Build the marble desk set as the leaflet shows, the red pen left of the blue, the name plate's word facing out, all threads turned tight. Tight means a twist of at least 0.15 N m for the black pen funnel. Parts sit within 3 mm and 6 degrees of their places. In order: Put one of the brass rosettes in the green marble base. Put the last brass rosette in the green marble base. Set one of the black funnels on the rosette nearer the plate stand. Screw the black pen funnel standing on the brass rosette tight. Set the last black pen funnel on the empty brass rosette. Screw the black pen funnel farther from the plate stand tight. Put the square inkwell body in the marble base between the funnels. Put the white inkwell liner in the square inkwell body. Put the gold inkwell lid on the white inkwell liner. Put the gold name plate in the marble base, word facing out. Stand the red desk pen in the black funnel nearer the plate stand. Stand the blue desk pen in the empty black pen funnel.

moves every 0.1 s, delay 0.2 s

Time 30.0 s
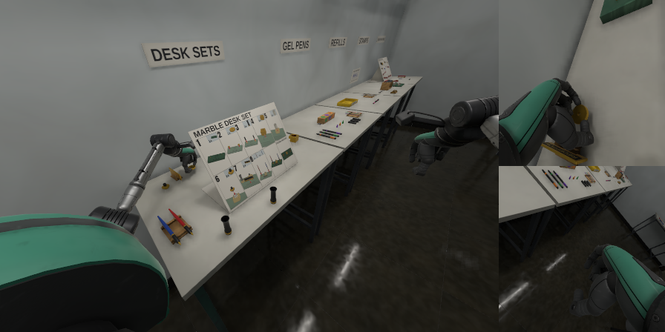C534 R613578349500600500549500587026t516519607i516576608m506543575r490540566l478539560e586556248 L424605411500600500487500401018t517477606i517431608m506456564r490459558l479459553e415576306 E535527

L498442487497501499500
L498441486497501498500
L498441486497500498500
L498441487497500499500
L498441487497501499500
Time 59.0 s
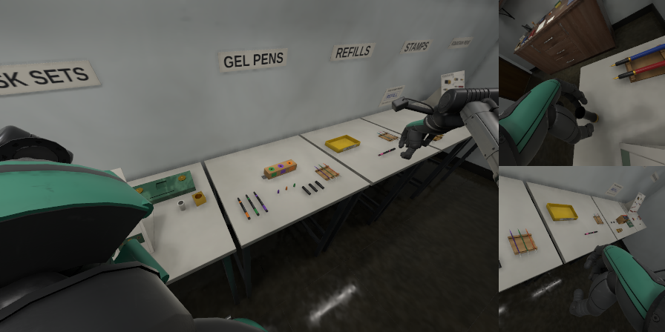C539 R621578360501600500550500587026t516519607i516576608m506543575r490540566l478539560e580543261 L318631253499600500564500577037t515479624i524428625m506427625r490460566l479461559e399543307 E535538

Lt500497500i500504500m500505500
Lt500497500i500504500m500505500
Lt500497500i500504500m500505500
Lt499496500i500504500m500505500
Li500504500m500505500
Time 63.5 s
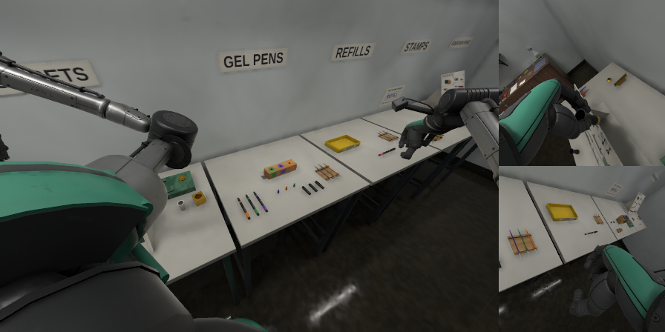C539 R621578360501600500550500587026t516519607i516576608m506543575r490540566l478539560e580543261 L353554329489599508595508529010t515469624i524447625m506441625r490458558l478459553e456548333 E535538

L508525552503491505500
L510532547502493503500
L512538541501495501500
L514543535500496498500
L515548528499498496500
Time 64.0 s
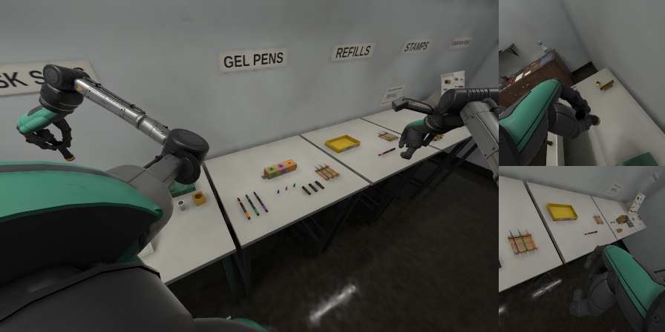C539 R621578360501600500550500587026t516519607i516576608m506543575r490540566l478539560e580543261 L357566358479597509588515544010t515469624i523447625m506441625r490458558l479459553e460557330 E535538

L515551521498500494500
L516553515497501493500
L516553512497502492500e501509496
L516553511497502492500e499508497
L515549509497502493500e496508497
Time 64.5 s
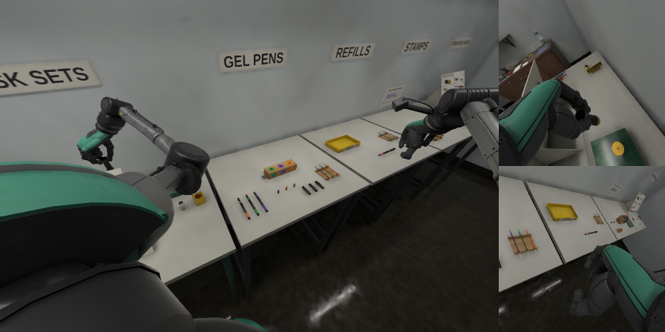C539 R621578360501600500550500587026t516519607i516576608m506543575r490540566l478539560e580543261 L365593372486599505588510547010t515469624i523447625m506441625r490458558l479459553e460564328 E535538

L513543507497502494500
L509531506498501495500
L506520504499501497500
L503509501500501498500
L501502500
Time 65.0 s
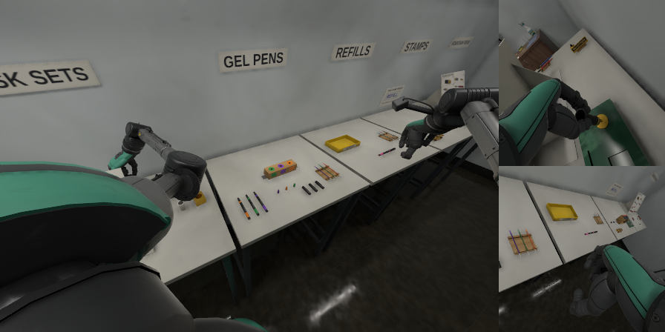C539 R621577360501600500550500587026t516519607i516576608m506543575r490540566l478539560e580543261 L373618377498600500590502543010t515469624i523447625m506441625r490458558l479459553e457568326 E535538

hold
hold
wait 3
L500498500
hold
hold
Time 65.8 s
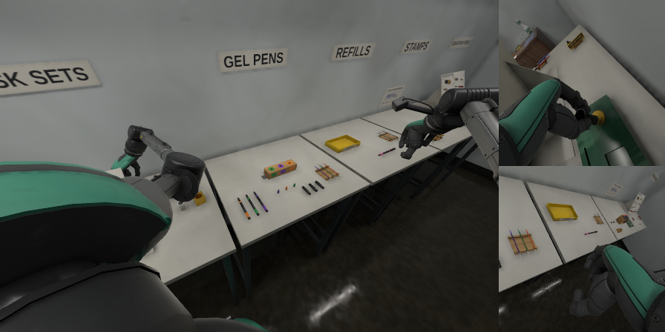C539 R621577360501600500550500587026t516519607i516576608m506543575r490540566l478539560e580543261 L374620377500600500590500543010t515469624i523447625m506441625r490458558l479459553e457569326 E535538

hold
L496500501499500501500
L493501502499500503500
L494500501
hold
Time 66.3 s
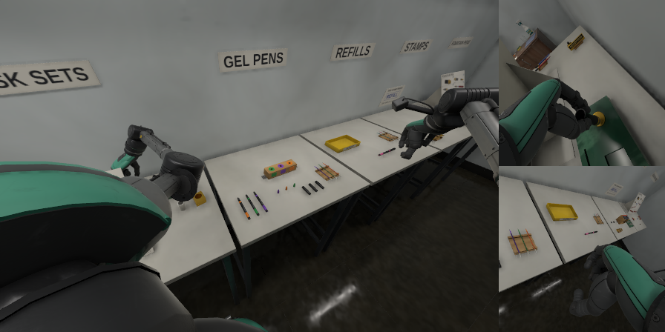C539 R621577360501600500550500587026t516519607i516576608m506543575r490540566l478539560e580543261 L373620378499600499590502543010t515469624i523447625m506441625r490458558l479459553e456569326 E535538

hold
Lt499494498m500506497l500499499
hold
hold
L501501500499500500500t499495499i500501500m500503499l500501501
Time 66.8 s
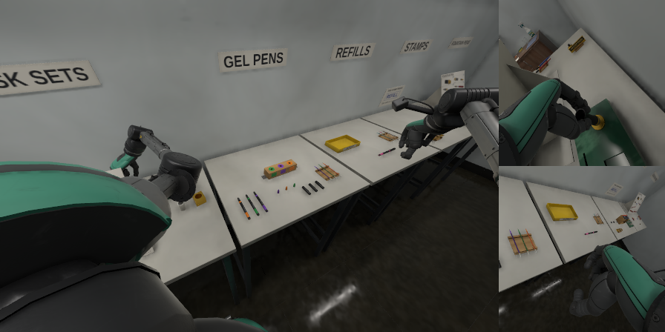C539 R621577360501600500550500587026t516519607i516576608m506543575r490540566l478539560e580543261 L372620378497600499590503543010t514469624i523447625m506441625r490458558l479459552e455569326 E535538

L501502501r500500501
L500502500499500500500l500501502
L500502499r500500502
L500502499
L500502499
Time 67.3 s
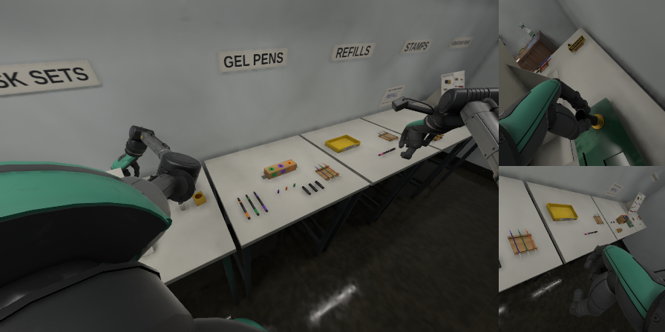C539 R621577360501600500550500587026t516519607i516576608m506543575r490540566l478539560e580543261 L372621378497600498590503543010t514469624i524447625m506441625r490458558l478460553e454569326 E535538

L500502498
L500502498
L500503499t501494499m500504498
L500504500r500500499
Lt501493498i500501499m499505498l501500499
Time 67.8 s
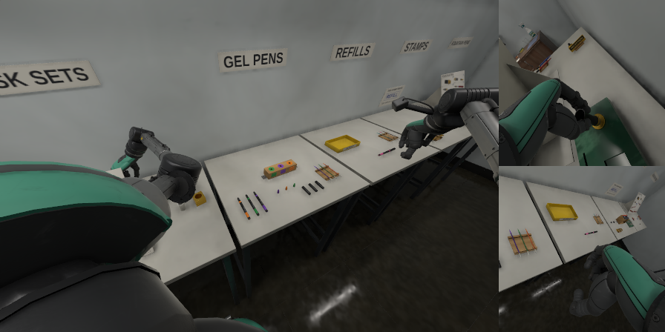C539 R621577360501600500550500587026t516519607i516576608m506543575r490540566l478539560e579543261 L372622378497600498590504543010t514469624i524448625m506441625r490458560l478460554e454570326 E535538

L500503501r500500498
L500503502l500499499
Ll500499499
hold
L500503500
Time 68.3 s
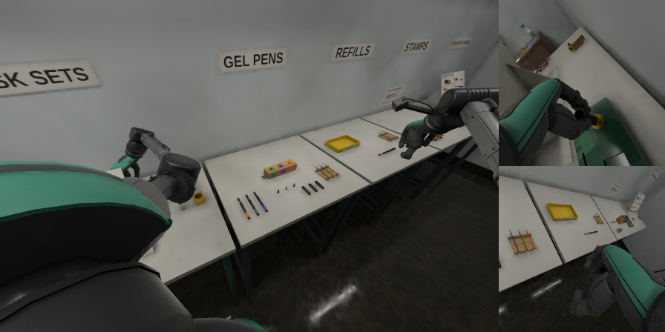C539 R621578360501600500550500587026t516519607i516576608m506543575r490540566l478539560e579543261 L372622378497600498590504543009t514469624i524448625m505441625r490458558l478459553e454570326 E535538

L500502500
L500500500
L500498500
L500497500
L500497500t499495499
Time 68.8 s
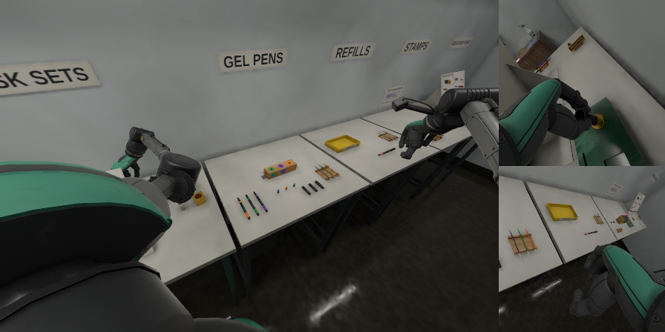C539 R621577360501600500550500587026t516519607i516576608m506543575r490540566l478539560e580543261 L372622378497600498590503543009t515469624i524447625m505441625r490458558l478459552e454570326 E535538

Lt499496499m501504498l500500501
Lr500500501
L500499500m500504499l500501501
hold
hold
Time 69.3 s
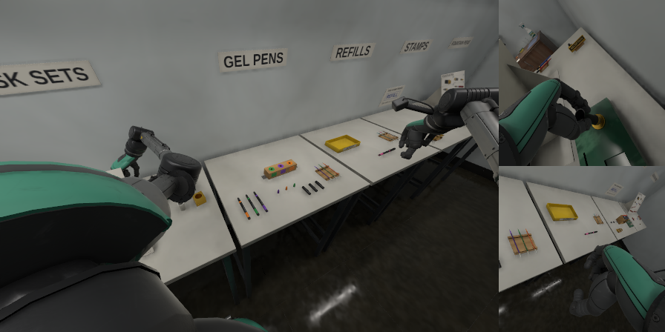C539 R621577360501600500550500587026t516519607i516576608m506543575r490540566l478539560e580543261 L372621378497600498590503543010t514469624i524447625m507441625r490458558l478459553e454569326 E535538

L500497501
L500495501
L501496500
hold
L500499500
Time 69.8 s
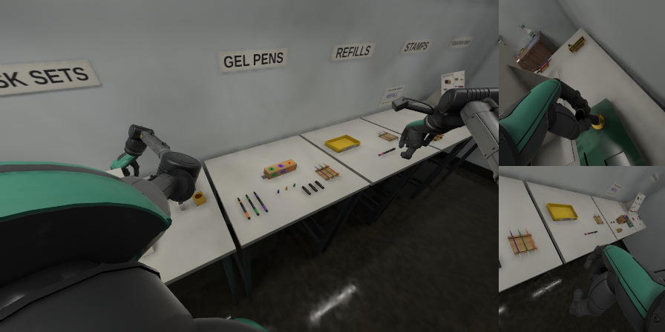C539 R621577360501600500550500587026t516519607i516576608m506543575r490540566l478539560e580543261 L372620378497600498590503543010t514469624i524448625m506441625r490458559l478460553e454569326 E535538

hold
L500500500
L500501501497500499500
L500502501495500499500
L499502500
L499502500499500500500
L499502499
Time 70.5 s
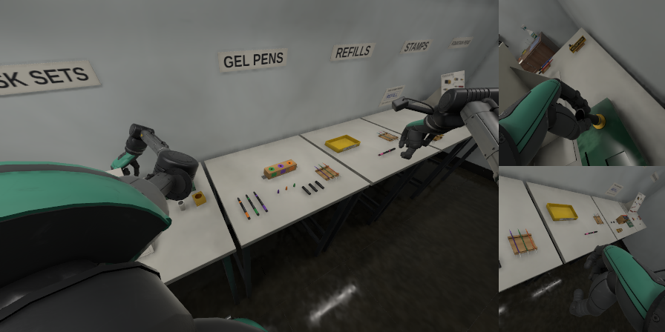C539 R621577360501600500550500587026t516519607i516576608m506543575r490540566l478539560e580543261 L372620379498600494590504542010t514469624i524448625m506441625r490458559l478460553e452568327 E535538

L500502498
L500502499
L500502499
L500502499
L500502499
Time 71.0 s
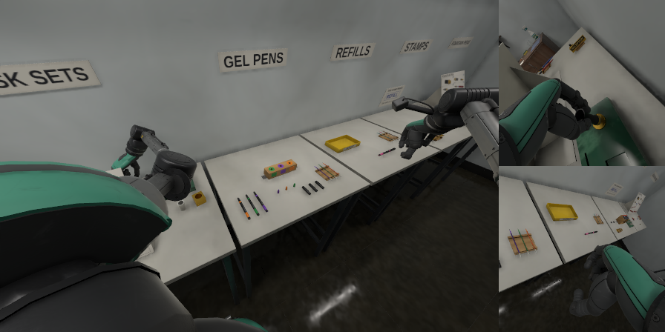C539 R621577360501600500550500587026t516519607i516576608m506543575r490540566l478539560e580543261 L372621378498600493590505542010t514469624i524448625m506441625r490458559l478460553e451568326 E535538

L500502500
L501502501t500495499m500504498r500500501
Lt500494499m500505498
Lt500493499r499500499
Ll501499499
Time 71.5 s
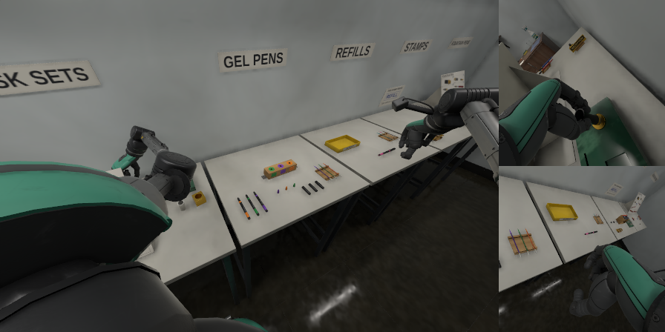C539 R621577360501600500550500587026t516519607i516576608m506543575r490540566l478539560e580543261 L372622378498600493590505542010t514469624i524448625m506441625r490458559l478460553e451569326 E535538

Lm500505498
L500501500
L500499500
L500498500
L500497500t500494498m500504498
L500496500t500495499
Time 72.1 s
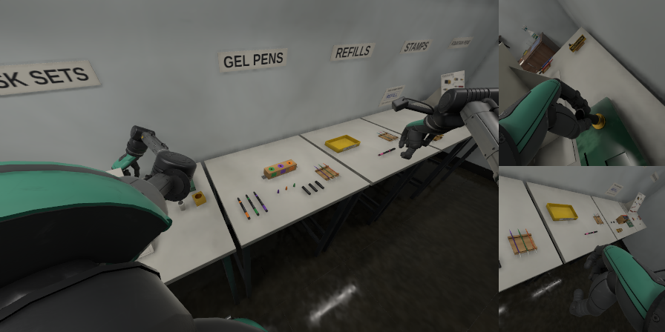C539 R621577360501600500550500587026t516519607i516576608m506543575r490540566l478539560e580543261 L372622378498600493590505542009t514469624i524448625m506441625r490458558l479459552e451568326 E535538

L500497500r500500501l500501501
hold
hold
hold
L500496501
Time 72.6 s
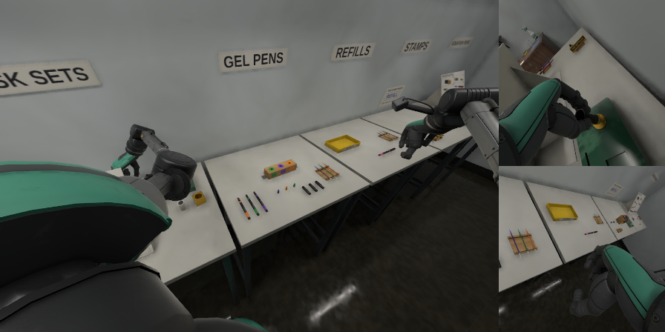C539 R621577360501600500550500587026t516519607i516576608m506543575r490540566l478539560e580543261 L372621378498600493590505542010t514469625i524448625m506441625r490458559l478460553e451568326 E535538

L500494501
hold
L500498500
hold
hold
L500503500500499498500
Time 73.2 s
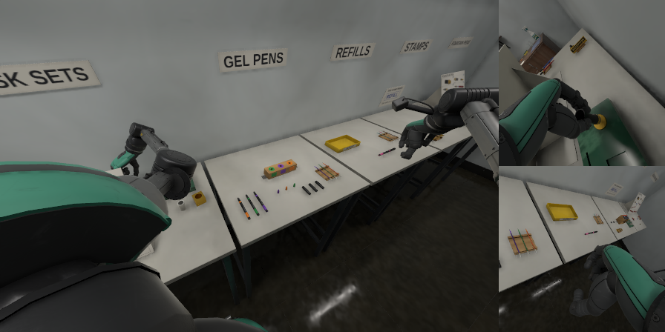C539 R621577360501600500550500587026t516519607i516576608m506543575r490540566l478539560e580543261 L372619379498600493590505542010t514469625i524448625m506441625r490458559l478460553e451567327 E535538

L501505500500499496500
L500504499
L499503499
L500502499
L500502498
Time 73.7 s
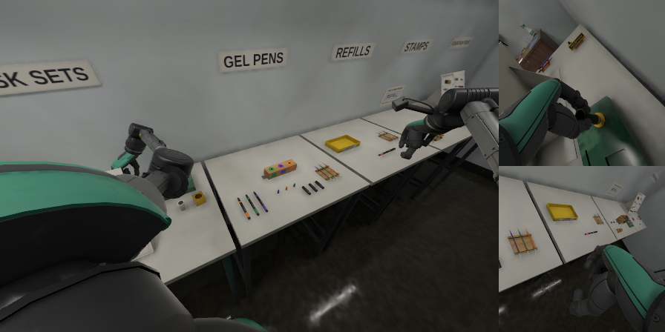C539 R621577360501600500550500587026t516519607i516576608m506543575r490540566l478539560e580543261 L373621379502600493590502543010t514469625i524448625m506441625r490458559l478460553e450567327 E535538

L500502498
L499502499
L499502499
L500503499
Lt501494498
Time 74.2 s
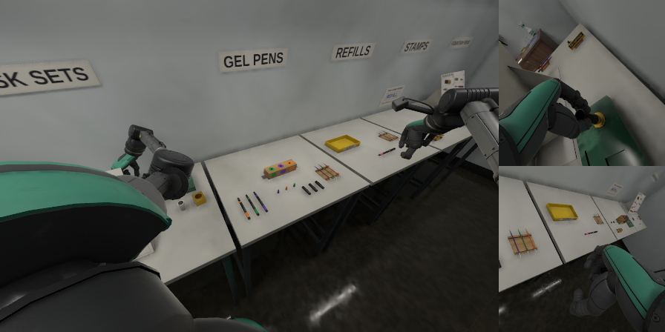C539 R621577360501600500550500587026t516519607i516576608m506543575r490540566l478539560e580543261 L372622378502600493590502543010t514469625i524448625m506441625r490458559l478460553e450567327 E535538

L500503501t501493498
Lt501492498r500500499l501499500
Ll501499499
hold
Lm500505498r500500499l500500499
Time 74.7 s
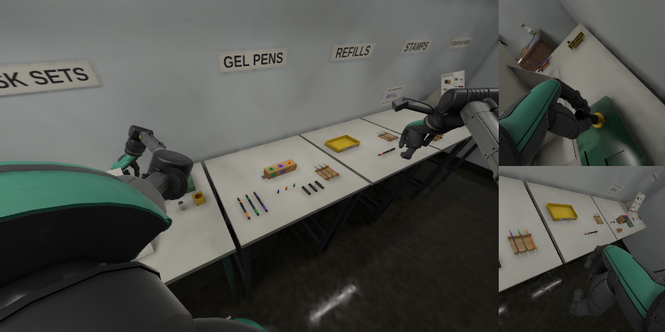C539 R621578360501600500550500587026t516519607i516576608m506543575r490540566l478539560e579543261 L372622378501600493590502543009t515469624i524448625m506442625r490458559l478460553e449568327 E535538

L501502500
L501500500
L500498500
L500497500
L500496500t500495499m499503499
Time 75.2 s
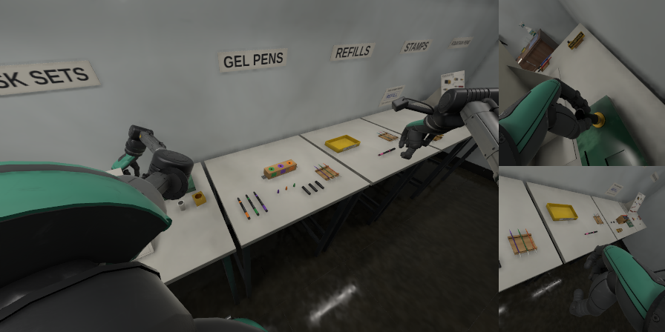C539 R621578360501600500550500587026t516519607i516576608m506543575r490540566l478539560e580543261 L372622378502600493590502543009t515469624i524448625m507441625r490458558l478459552e449568327 E535538

Lr500500501l501500501
hold
hold
hold
L500497501
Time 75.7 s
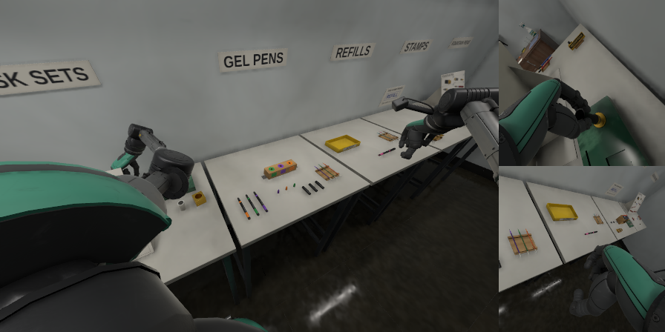C539 R621577360501600500550500587026t516519607i516576608m506543575r490540566l478539560e580543261 L372621378502600493590502543009t515469624i524447625m506441625r490458558l479459553e450567327 E535538

L500495501e501494503
L500496501
hold
hold
L500501499
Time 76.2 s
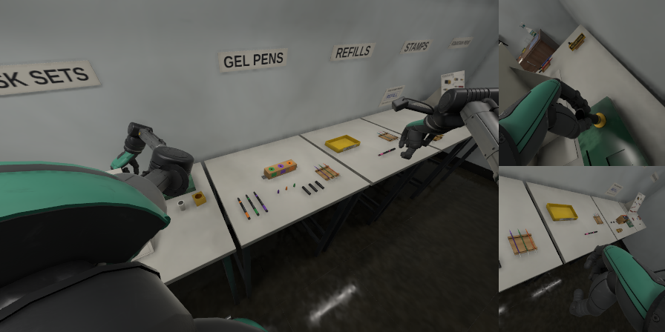C539 R621578360501600500550500587026t516519607i516576608m506543575r490540566l478539560e580543261 L373620379502600493590502543009t515469624i524447625m506441625r490458559l479459553e450566327 E535538

L500503499499501500500
L500503499t499495498r500500501l500500501
L500503499
L500502499
L500502499
L499502499
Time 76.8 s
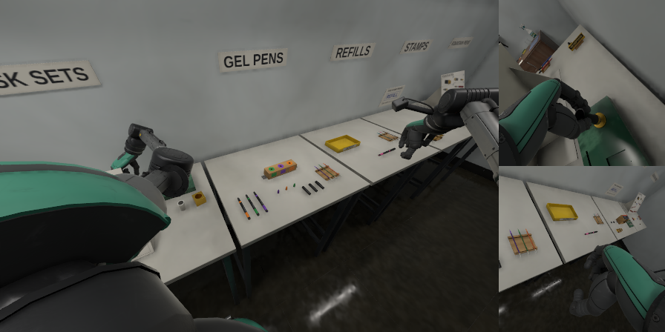C539 R621578360501600500550500587026t516519607i516576608m506543575r490540566l478539560e580543261 L372621378502600492591502542009t515469624i524447625m506441625r490458559l478459554e450566327 E535538

L499502499
L500502498
hold
L500502500
L500502502t499494499m500505498
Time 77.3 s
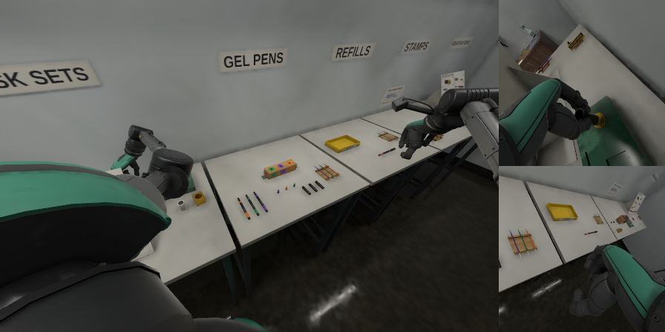C539 R621578360501600500550500587026t516519607i516576608m506543575r490540566l478539560e580543261 L372622378502600492591502542009t515469624i524447625m506441625r490458560l478459554e450567327 E535538

Lr500500499l501500499
Lt499493499r500500498
L500502500
Ll500500499
hold
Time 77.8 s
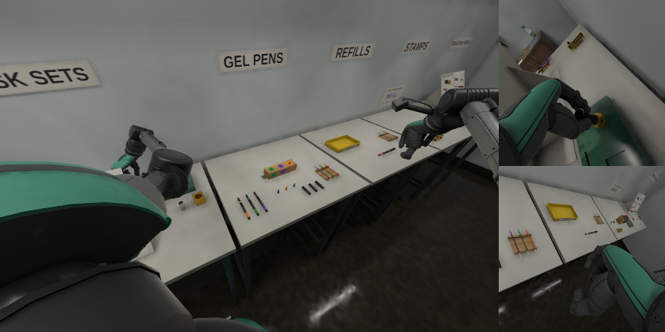C539 R621578360501600500550500587026t516519607i516576608m506543575r490540566l478539560e580543261 L372622378501600492591502542009t514468624i524448625m506441625r490458558l479459553e449567327 E535538

L500500500
L500498500
L499498500
L498499499t500495498m500504498
Lr500500501l500500501
hold
L500499500
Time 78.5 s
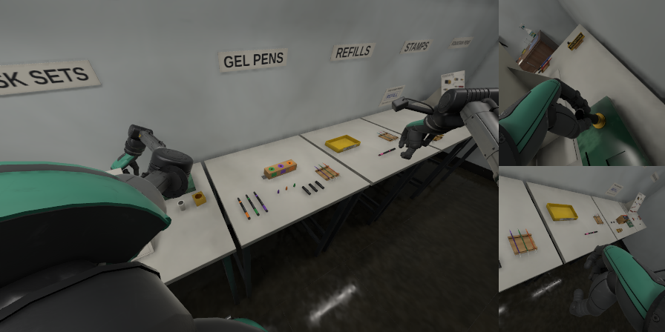C539 R621578360501600500550500587026t516519607i516576608m506543575r490540566l478539560e580543261 L372622378502600492591502542009t514468624i524448625m506441625r490458558l478459552e449567327 E535538

hold
hold
L500500500
L500501500
hold
L500501500
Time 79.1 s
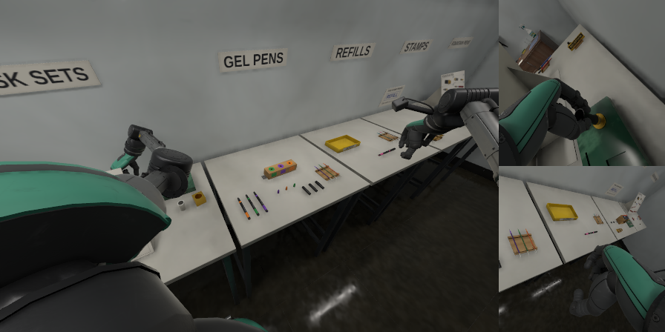C539 R621578360501600500550500587026t516519607i516576608m506543575r490540566l478539560e580543261 L372622378502600492591502542009t515469624i524448625m506441625r490458559l478459553e449567327 E535538

L500502500
hold
L500501499
L500501500t500496499i499500500m500504499r500500501l501500501
L500501500
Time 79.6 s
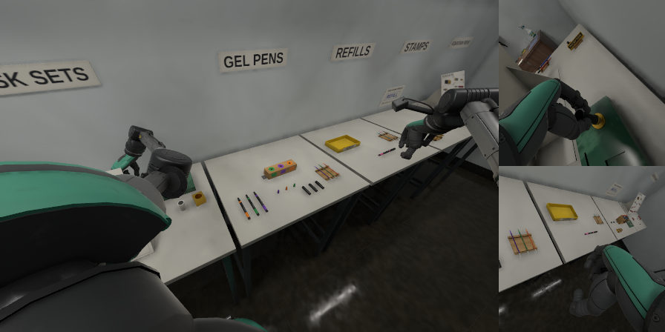C539 R621578360501600500550500587026t516519607i516576608m506543575r490540566l478539560e580543261 L372623378502600492591502542009t514469624i524448625m506441625r490458559l478459553e449567327 E535538

hold
Lt500495499
Li500501500
L500501500500501500500t500493499i500502500m500505498
L501501500500508500500t500490497i500503499m500507497r500500498l500500499
L501501501500516500500t500489497l500499498
L501501501500527500500t500489497i499503499m500508497r500499497
L501501501500535500500l500499498
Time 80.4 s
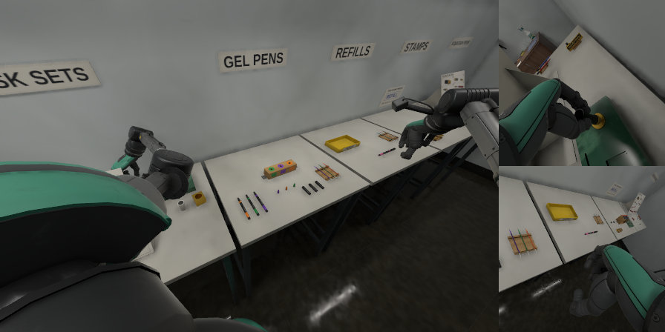C539 R621578360501600500550500587026t516519607i516576608m506543575r490540566l478539560e580543261 L372623378501600492592502538009t515468624i523448625m506441625r490458560l479459554e451568326 E535538

L501500501500539500500
L500500501500539500500e523504495
L500501500500531500500
L500500500501521501500
L499499501501512501500
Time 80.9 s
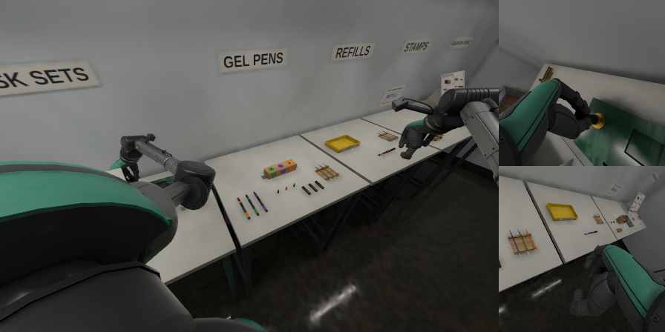C539 R621578360501600500550500587026t516519607i516576608m506543575r490540566l478539560e579543261 L372623378497600493597501477008t515469624i523449625m506442625r490457557l478458551e464573323 E535538

L499498501500504500500t498488496i500501499r499500499
L498496500
L498496501
hold
L499496500
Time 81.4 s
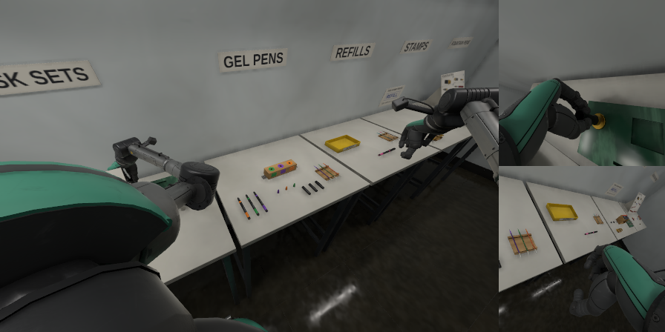C539 R621577360501600500550500587026t516519607i516576608m506543575r490540566l478539560e580543261 L372622378495600494591502458008t515469624i523449624m506442625r490457556l478458551e466573323 E535538

Li500500501m500506497
hold
Lt498490497m500505497
Lt499497499i500500499m500502499
Lt500501500m500499500
